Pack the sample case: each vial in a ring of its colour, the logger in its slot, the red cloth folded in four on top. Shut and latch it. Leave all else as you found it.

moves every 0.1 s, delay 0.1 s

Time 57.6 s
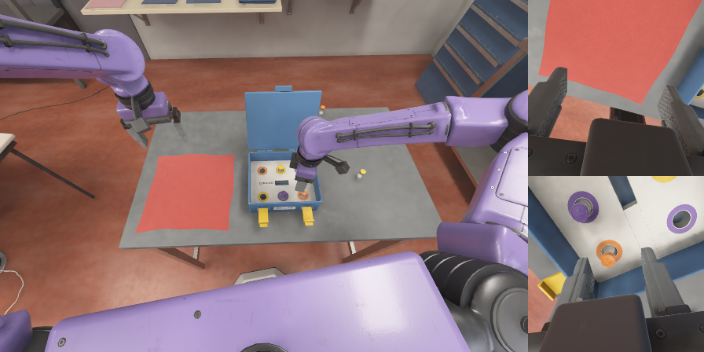C560 R533645329500600500530500595050e607557303 L435608338500600500598500518094e425511266 E490560

R541500515500526500500
R542501515500526500500
R542502514500526500500
R541503513500526499500
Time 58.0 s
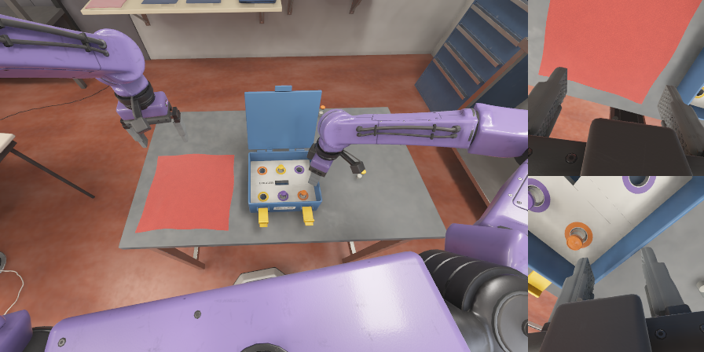C560 R546645334499600500556500583050e615559295 L435608338500600500598500518094e425511266 E490560

R541503513500526499500
R542504512500526499500e517510478
R542504512500526500500e517512477
R543506512500526500500e516513477
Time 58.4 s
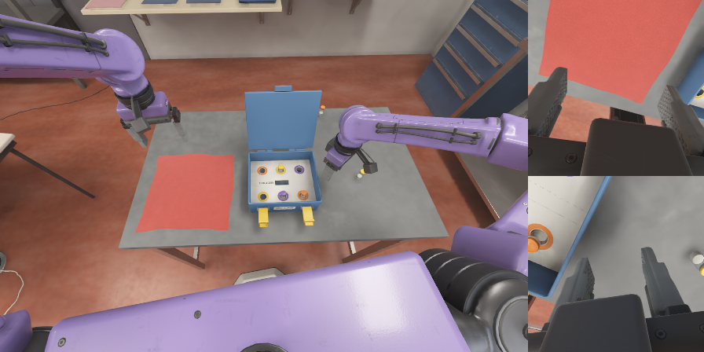C560 R559646338500600500578500563050e621562288 L435608338500600500598500518094e425511266 E490560

R542507511500526500500
R542508511500526499500
R542507510500526499500
R541508510500526499500
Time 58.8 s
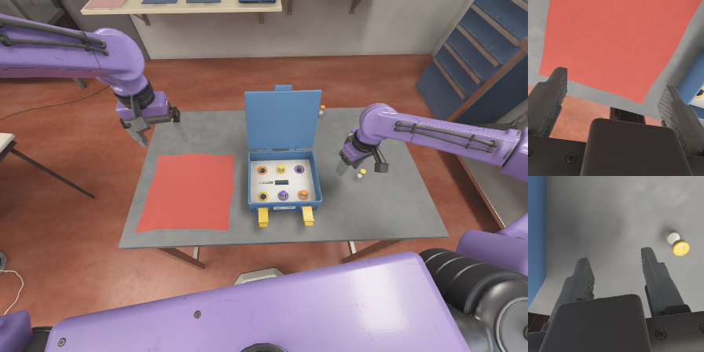C560 R571647342499600500591501541050e624565283 L435607338500600500598500518094e425511266 E490560

R541508510500525500500
R536507509500522500500
R529506507500518500500
R520504504500512499500
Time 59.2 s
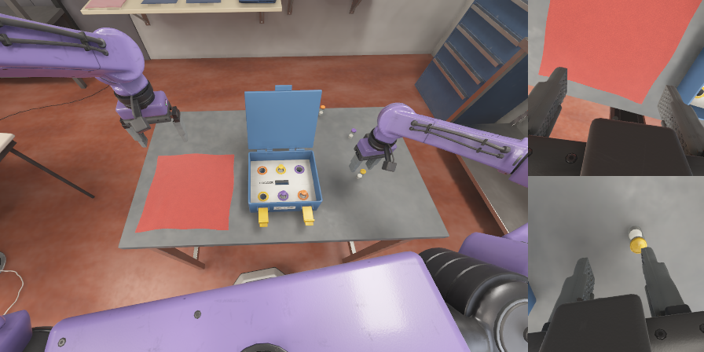C560 R585650345499600500599501512050e627568278 L435607338500600500598500518094e425511266 E490560

hold
hold
R501499500500501500500
hold
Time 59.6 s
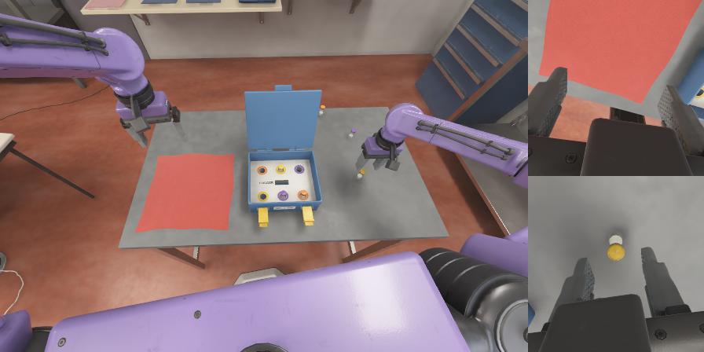C560 R589651346500600500600500504050e628568277 L435607338500600500598500518094e425511266 E490560

hold
R500508500
R499515499
R499522499
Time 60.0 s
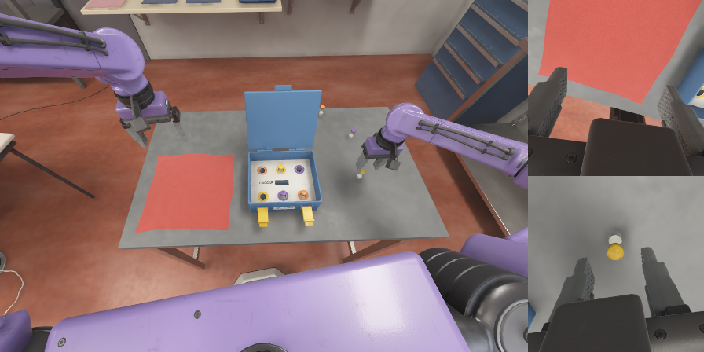C560 R589652346500600500600500504050e627568278 L435607338500600500598500518094e425511266 E490560

R499523499
R499522499
R500519499
R500512500
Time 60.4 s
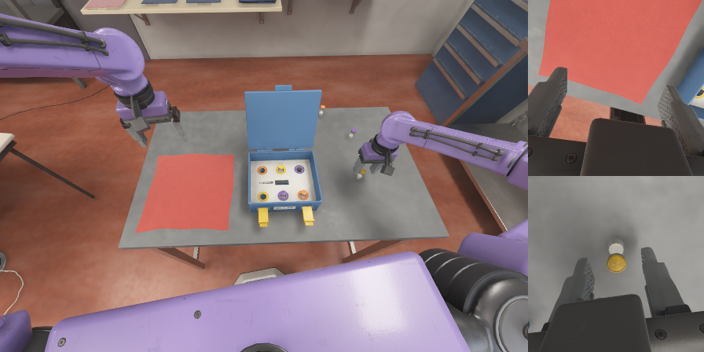C560 R589658346500600499600500504050e626568280 L435607338500600500598500518094e425511265 E490560

hold
hold
R500500500501500500462
hold
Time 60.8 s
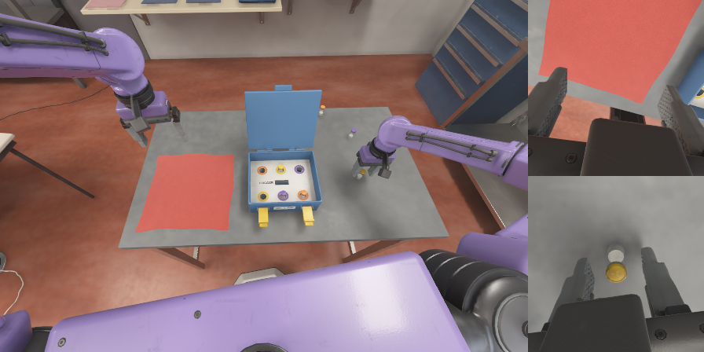C560 R589661346500600500600500504050e626568281 L435607338500600500598500518094e425511266 E490560

hold
R500500499500500500500
R499498499
R496489499500500500493
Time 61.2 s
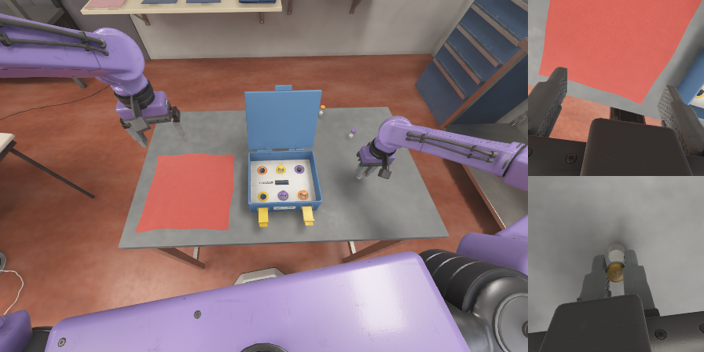C560 R589661346500600500600500504018e626568281 L435607338500600500598500518094e425511266 E490560

R490478498500500500504
R477467495
R463460491
R450459488
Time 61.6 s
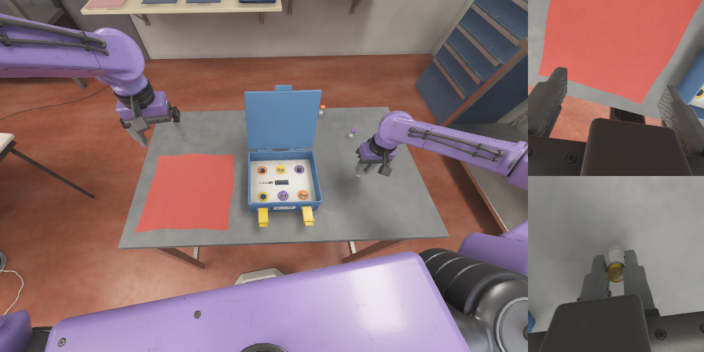C560 R583653344500600501600500504018e626567279 L435607338500600500598500518094e425511266 E490560

R442462487e492486515
R437467485
R435472484
R433477483
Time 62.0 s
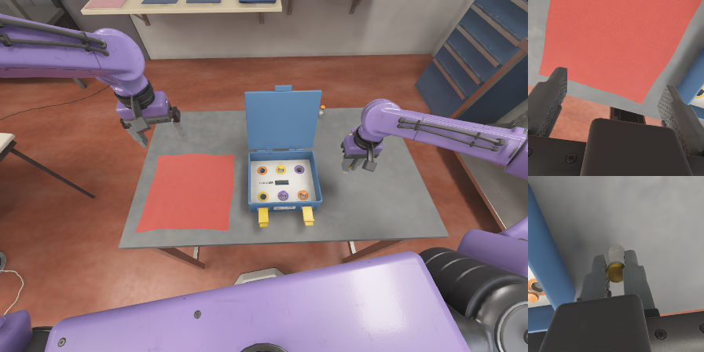C560 R567643341500600501600500504018e624564283 L435608338500600500598500518094e425511266 E490560

R432482483e470475536
R430488483e464476539
R429493482e458479540
R428497481e452480540
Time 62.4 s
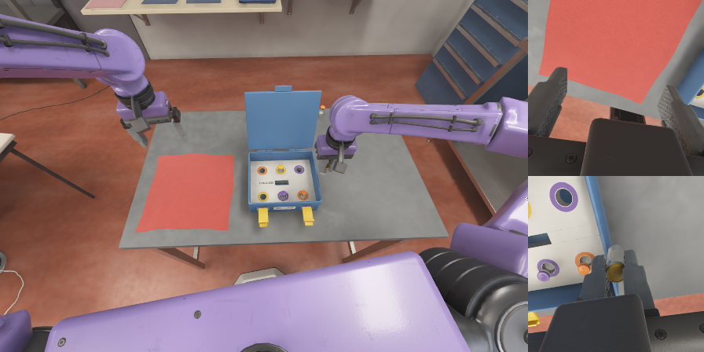C560 R543637334501600500600499504018e612554297 L435608338500600500598500518094e425511266 E490560

R428499481e448483538
R429500481e443486536
R429502481e440490533
R432508482e440494529
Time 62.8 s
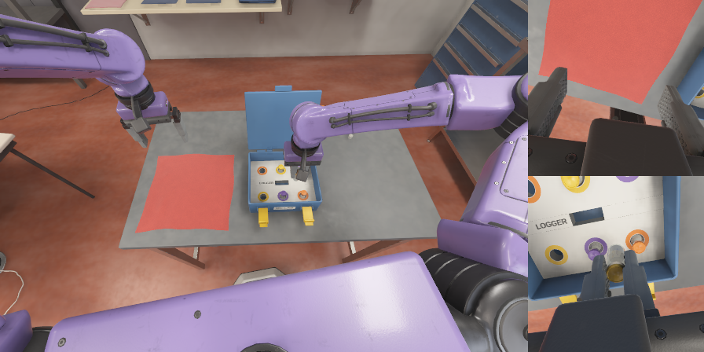C560 R523637329501600500600499504018e599549306 L435608338500600500598500518094e425511266 E490560

R438516483e442501525
R450525487e450508520
R463532491e460516516
R478534495e473519512
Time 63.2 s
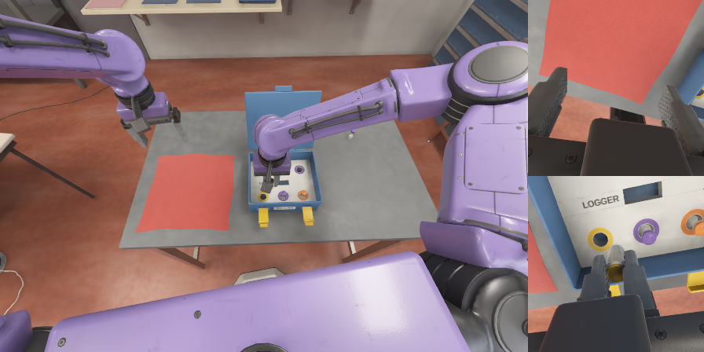C560 R504642324501600500600499504018e580549315 L435608338500600500598500518094e425511266 E490560

R488532498e483519509
R495522500
hold
R500504500
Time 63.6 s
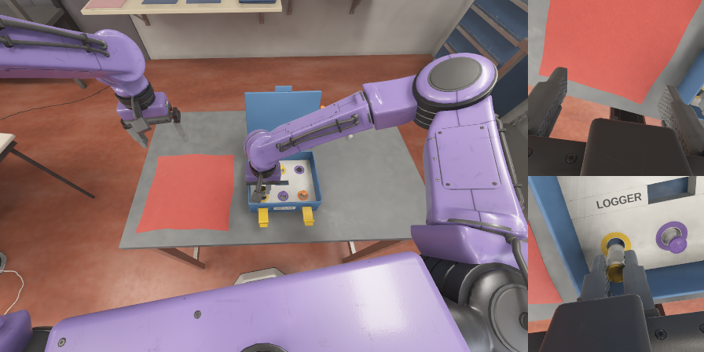C560 R500652323500600500600500504018e572555318 L435608338500600500598500518094e425511266 E490560

hold
hold
hold
R500505499
R500510498
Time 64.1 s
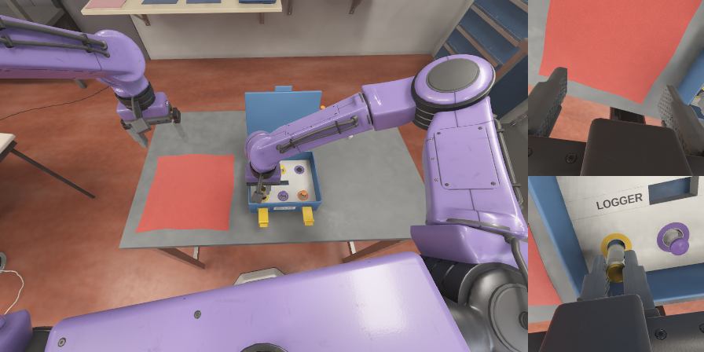C560 R500652323500600500600500504018e573555318 L435608338500600500598500518094e425511266 E490560

R500515497
R500517498
R500517499
R500516500
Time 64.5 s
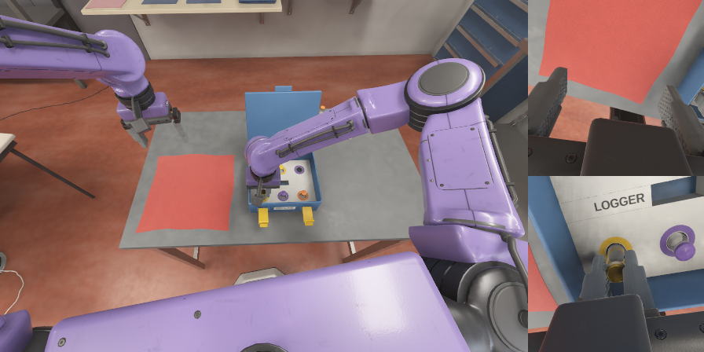C560 R500656322500600500600500504018e571557319 L435608338500600500598500518094e425511266 E490560

R500511500
R500506500
hold
hold
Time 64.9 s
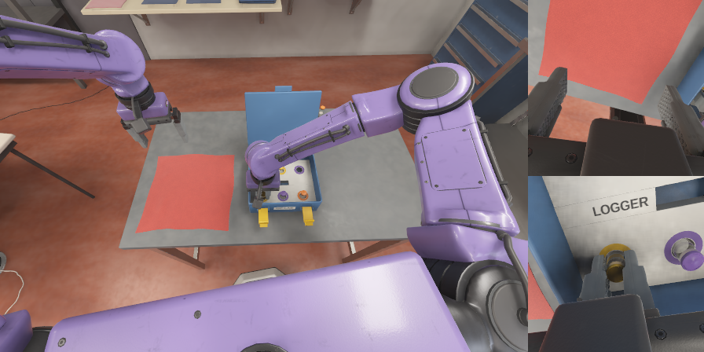C560 R500660322500600500600500504018e570559320 L435608338500600500598500518094e425511266 E490560

hold
R500500500500500500513
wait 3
R501494500e504499499
R503482501e509493497
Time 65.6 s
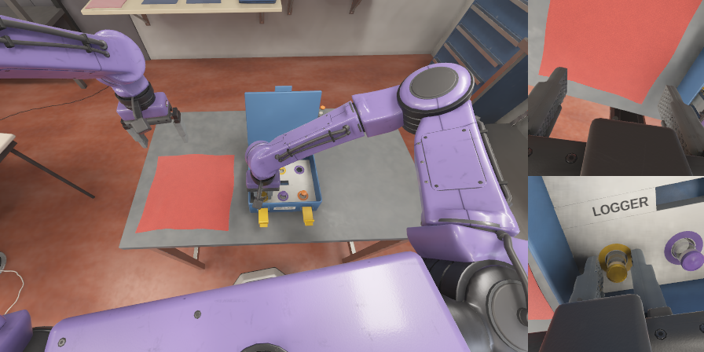C560 R500660322500600500600500504031e570559320 L435608338500600500598500518094e425511266 E490560

R511469506e521484493
R524459513e533478488
R539462520e545481484
R552472527e552490481
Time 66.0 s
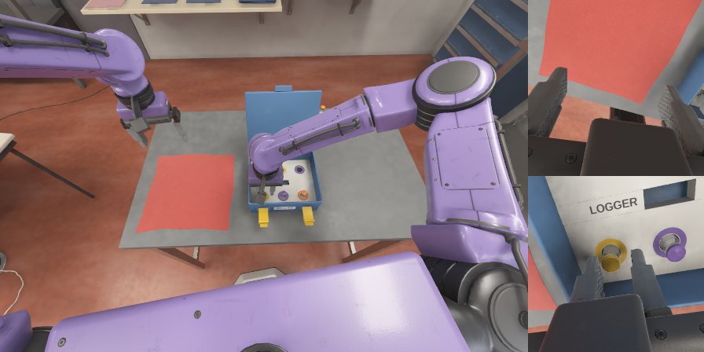C560 R504650325500600501600500504031e579553316 L435608338500600500598500518094e425511266 E490560

R560485532499500500519e556499478
R565494534e552506477
R567498536e550510475
R567500535e544510475
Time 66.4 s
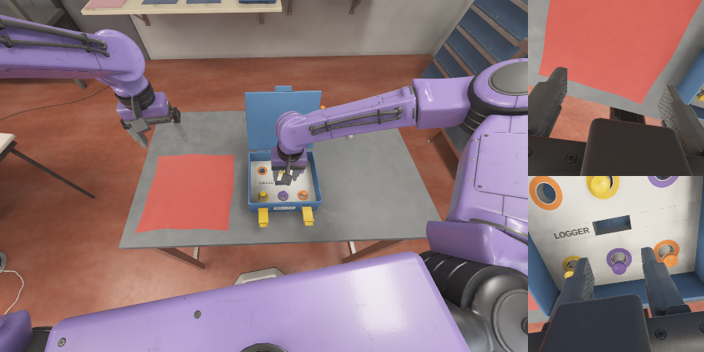C560 R520645333499600500600501504050e592553311 L435608338500600500598500518094e425511266 E490560

R567500535500500499500e539510475
R567501535e534511476
R567501536e530512477
R566502537e525513480
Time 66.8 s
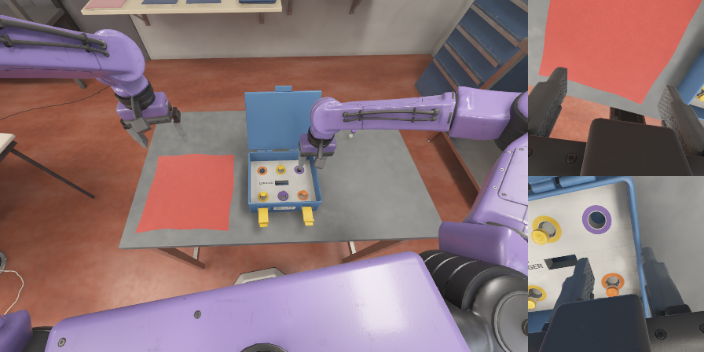C560 R543645346499600500600501504050e609557302 L435608338500600500598500518094e425511266 E490560

R566502537
R565503537
R565503538
R565504538
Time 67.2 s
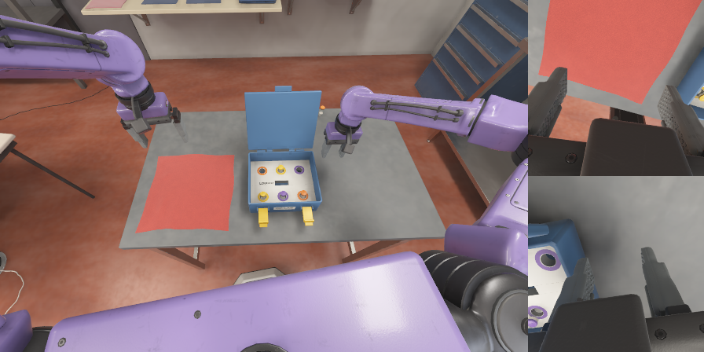C560 R561645357499600500600501504050e613560298 L435608338500600500598500518094e425511266 E490560

R564504538e501510501
R562504537
R555504533
R544503527
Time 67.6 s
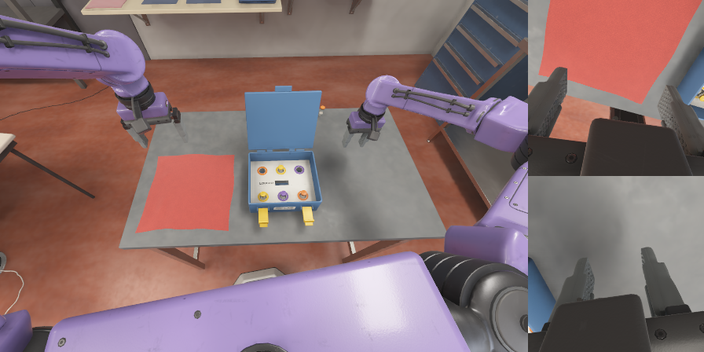C560 R582647369499600499600501504050e614563297 L435608338500600500598500518094e425511266 E490560

R530502519
hold
hold
hold
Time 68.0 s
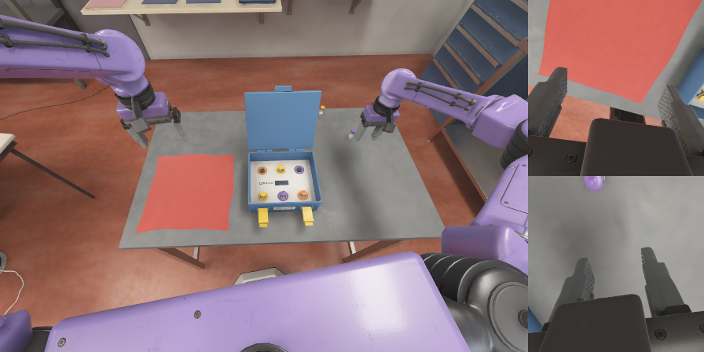C560 R594647376499600500600501504050e612564299 L435608338500600500598500518094e425511266 E490560

R501500500
hold
B501500500
B510500500
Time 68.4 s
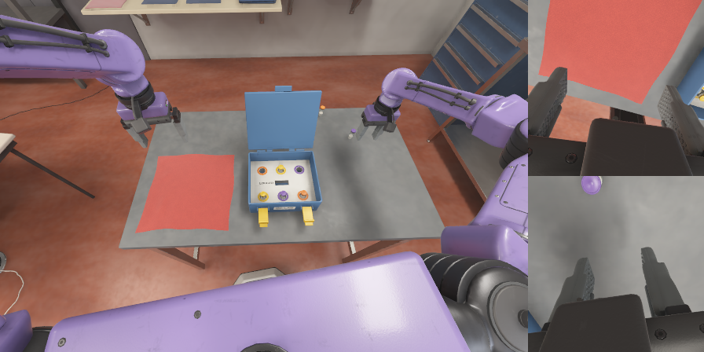C560 R594648376500600500600500504050e612564299 L435608338500600500598500518094e425511266 E490560

B525500500
B539500499
R498503506 B543500497
B536500497
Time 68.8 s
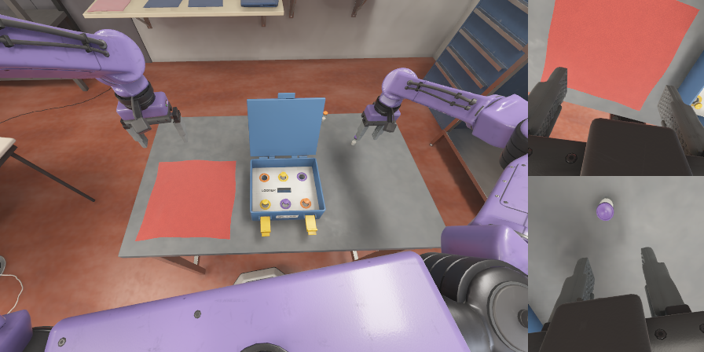C560 R594647377500600500600500504050e613564299 L435608338500600501598500518094e425511265 E490560

B520500498
hold
hold
hold
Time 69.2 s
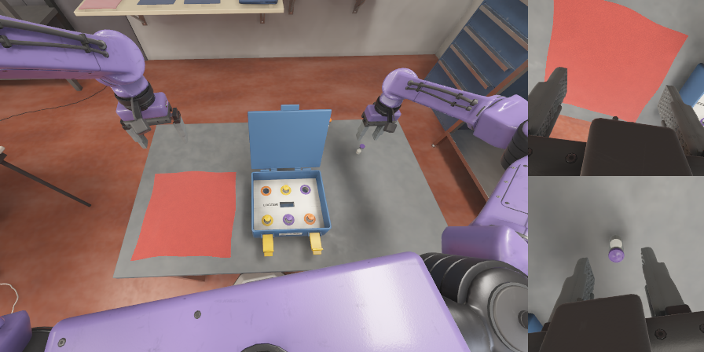C561 R594648374500600499600500504050e613564295 L435608336500600499598500518094e425511261 E490560

hold
hold
hold
hold
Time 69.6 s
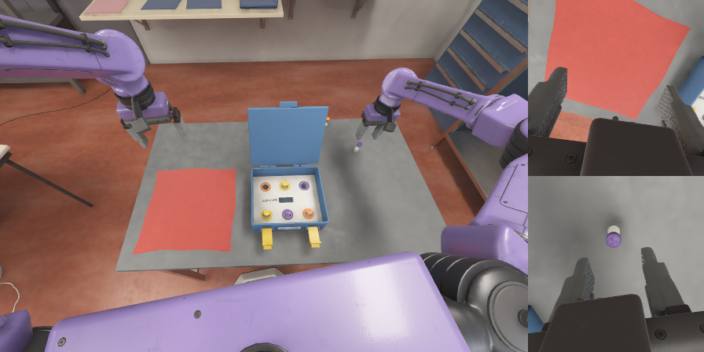C560 R594648376500600500600500504050e613564299 L435608338500600500598500518094e425511265 E490560

hold
hold
hold
hold
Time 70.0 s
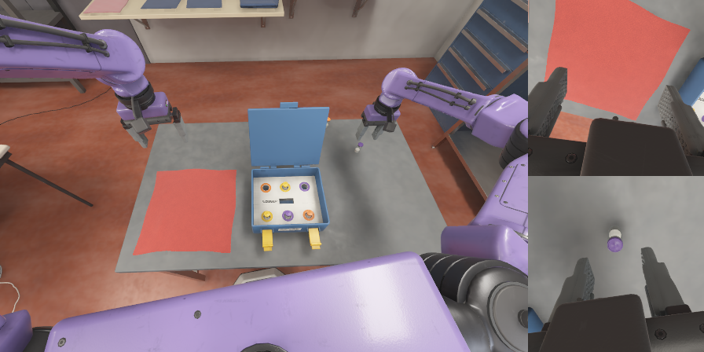C560 R594647377500600500600500504050e612564301 L435608338500600500598500518094e425512267 E490560

hold
R499512502
R499521500
R499529499
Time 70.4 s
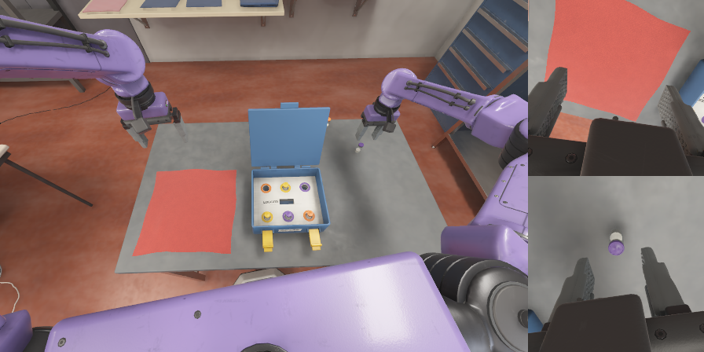C560 R594650376500600500600500504050e612565300 L435608338500600500598500518094e425511266 E490560

R499532500
R500531501
R500526501
R500517500
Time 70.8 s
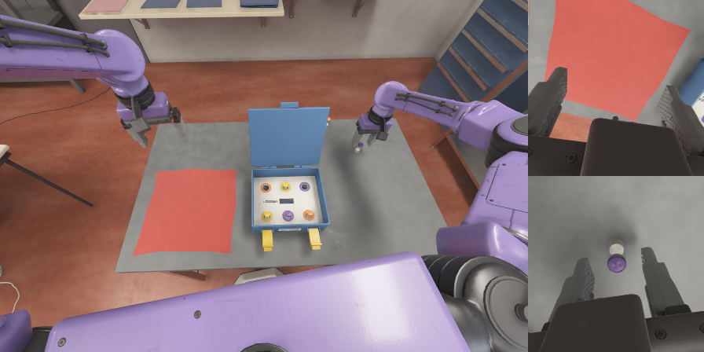C560 R594659377500600500600500504050e610568302 L435608338500600500598500518094e425511266 E490560

hold
hold
R499500500500500500462
hold
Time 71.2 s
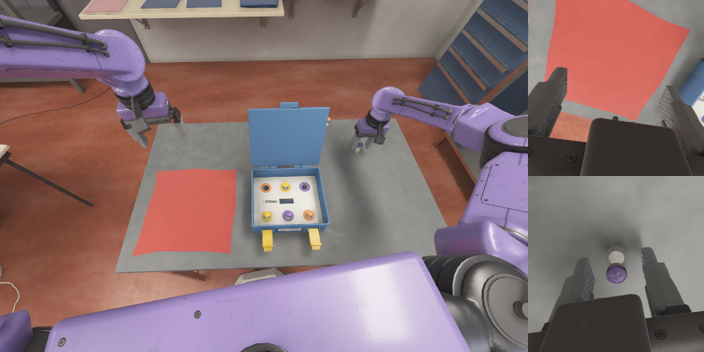C560 R594662377500600500600500504041e609569303 L435608338500600500598500518094e425511266 E490560

hold
R500500500
R500498499
R498490497500500500493
R493480492500500500504
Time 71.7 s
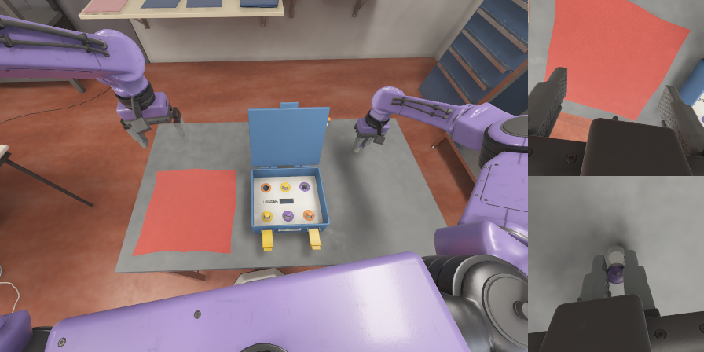C560 R594662377500600500600500504018e608569303 L435608338500600500598500518094e425511266 E490560

R484471481e517487483
R474467469
R466468459
R461472453
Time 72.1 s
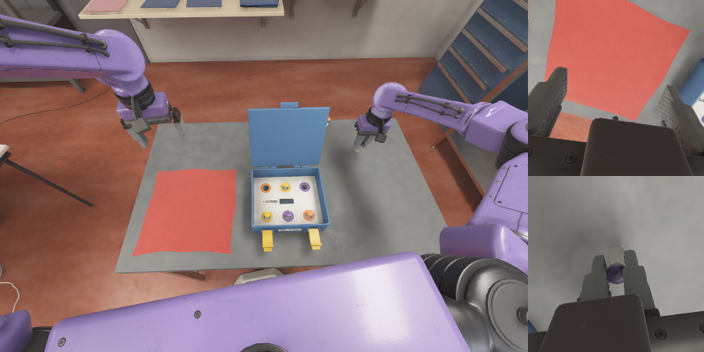C560 R590655372500600500600500504018e613565299 L435608338500600500598500518094e425511266 E490560

R458476450
R457478449
R456478449e513498481
R456479449
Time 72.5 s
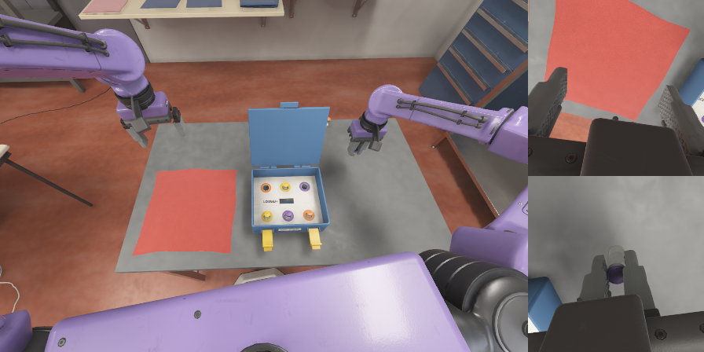C560 R577646357500600501600500504018e619562291 L435608338500600500598500518094e425511266 E490560

R453480452
R450482455
R444486462
R439491470e479483525
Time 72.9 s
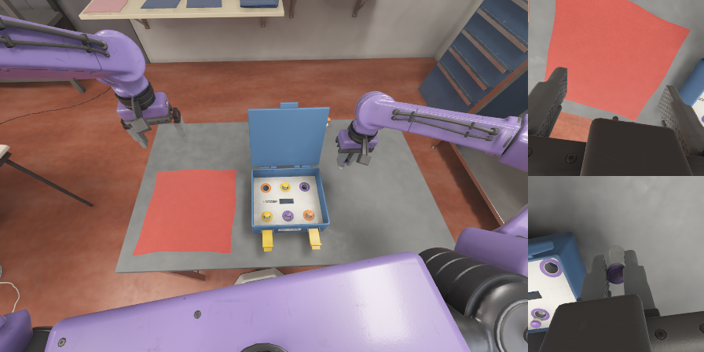C560 R561639340500600500600500504018e621560288 L435608338500600500598500518094e425512266 E490560

R439502479e469484535
R443513486e465489538
R456526492e468498534
R469534495
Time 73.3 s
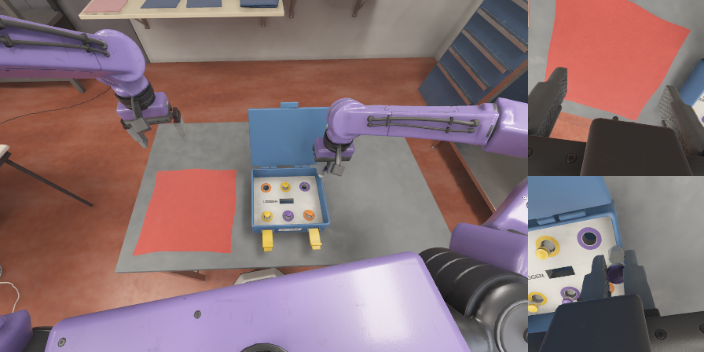C560 R543640333501600500600499504018e611555299 L435608338500600500598500518094e425511266 E490560

R483535497
R491531498
R497521499
hold
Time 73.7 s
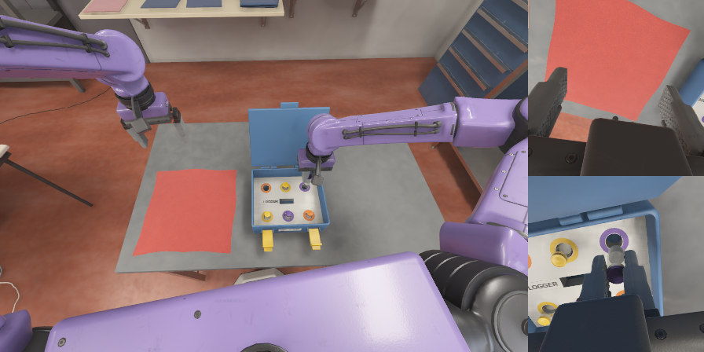C560 R537649332500600499600500504018e606557304 L435608338500600500598500518094e425511266 E490560

hold
hold
hold
R499505499
R499510499
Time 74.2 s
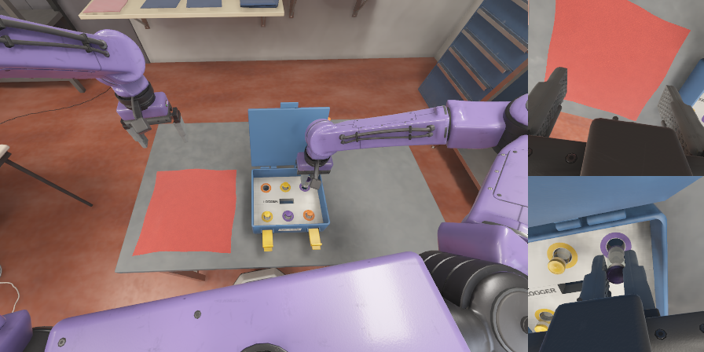C560 R536652332500600500600500504018e605558304 L435608338500600500598500518094e425511266 E490560

R499515499
R500517499
R500517499
R500516499
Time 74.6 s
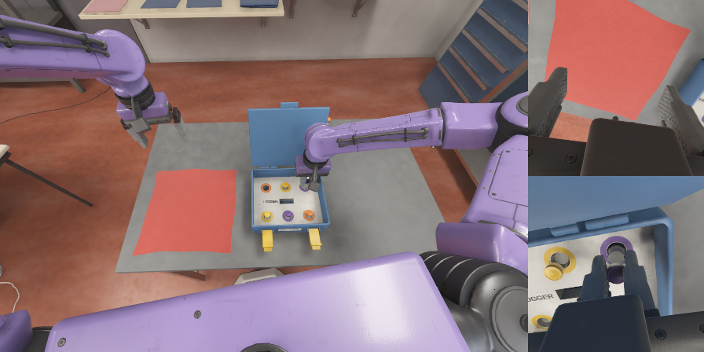C560 R536656332500600500600500504018e604560306 L435608338500600500598500518094e425511266 E490560

R500511499
hold
hold
hold
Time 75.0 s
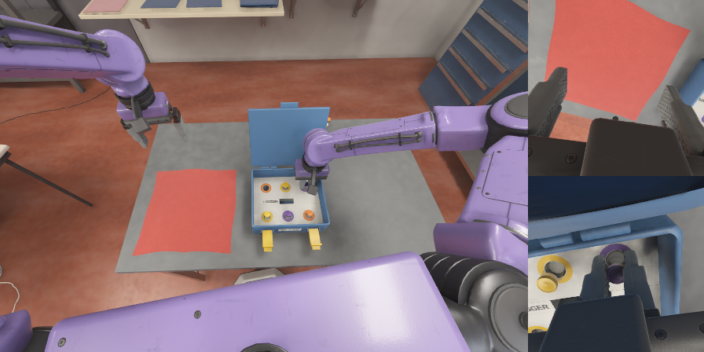C560 R536660332500600500600500504018e603561307 L435608338500600500598500518094e425511266 E490560

R500500500500500500513
hold
hold
R500500500
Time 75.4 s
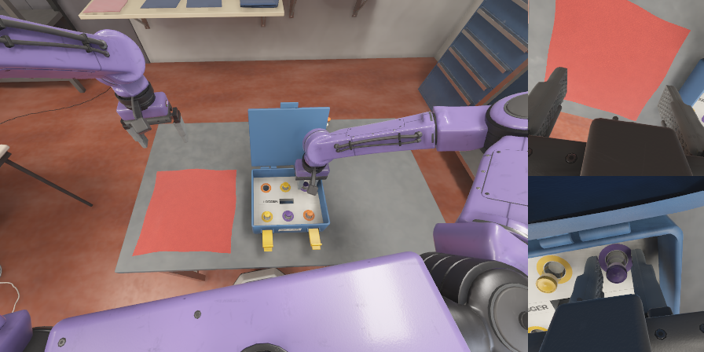C560 R536660332500600500600500504031e603561307 L435608338500600500598500518094e425511266 E490560

R500498500e502502499
R500488500e505498496
R502476500e508492492
R511462501501500500500e517487483
R523456503503500500500e530488471
